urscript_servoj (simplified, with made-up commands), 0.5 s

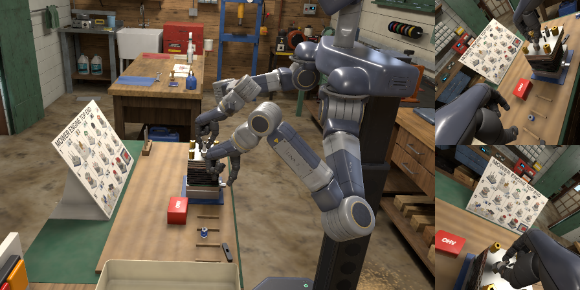R joints 3 74 -76 103 35 -116 96, 445 25 216, 6 1 -100, 96 -27 5, 1, tips 14 34 124, 16 56 126, 6 45 63, -10 43 56, -22 41 51. L joints 79 55 -60 121 74 -94 -8, 394 267 223, 0 0 -100, -82 57 0, 19, tips 14 -24 124, 15 -72 125, 6 -44 74, -10 -40 66, -21 -39 60. Torso joints 642. Base. Camera 456 1159 722, -4 -91 -41, -100 2 6
right: servoj([0.0489, 1.2923, -1.3216, 1.7893, 0.6060, -2.0192, 1.6753])
right: rq_move(251)
right: set_thumb([0.014, 0.034, 0.124])
right: set_index([0.016, 0.056, 0.126])
right: set_middle([0.006, 0.045, 0.063])
right: set_ring([-0.010, 0.043, 0.056])
right: set_little([-0.022, 0.041, 0.051])
left: servoj([1.3819, 0.9558, -1.0462, 2.1042, 1.2974, -1.6337, -0.1478])
left: rq_move(205)
left: set_thumb([0.014, -0.024, 0.124])
left: set_index([0.015, -0.072, 0.125])
left: set_middle([0.006, -0.044, 0.074])
left: set_ring([-0.010, -0.040, 0.066])
left: set_little([-0.021, -0.039, 0.060])
set_torso([0.642])
set_base([0.000, 0.000, 0.0000])

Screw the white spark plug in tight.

right: servoj([0.0587, 1.3063, -1.3264, 1.7851, 0.6395, -2.0006, 1.6683])
right: rq_move(239)
right: set_thumb([0.015, 0.032, 0.124])
right: set_index([0.015, 0.061, 0.126])
right: set_middle([0.006, 0.045, 0.064])
right: set_ring([-0.010, 0.043, 0.059])
right: set_little([-0.021, 0.039, 0.054])
left: servoj([1.3809, 0.9578, -1.0441, 2.1043, 1.2995, -1.6347, -0.1465])
left: set_thumb([0.015, -0.024, 0.124])
left: set_index([0.015, -0.071, 0.126])
set_base([0.000, 0.000, 0.0002])
